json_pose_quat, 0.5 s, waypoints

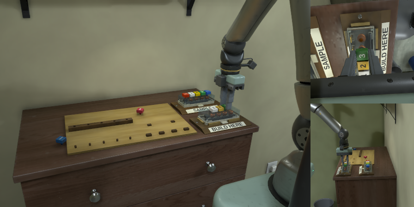R 440 -45 66, 0 0 -100, -100 -3 0, 23. Base. Camera -296 517 433, 86 -33 -38, -35 -94 2
{"arm": {"position": [0.440, -0.045, 0.066], "rotation": [0.001, 0.719, -0.695, -0.002], "gripper": 0.023}, "base": [0.000, 0.000, 0.000]}

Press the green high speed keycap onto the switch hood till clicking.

{"arm": {"position": [0.440, -0.045, 0.052], "gripper": 0.000}}
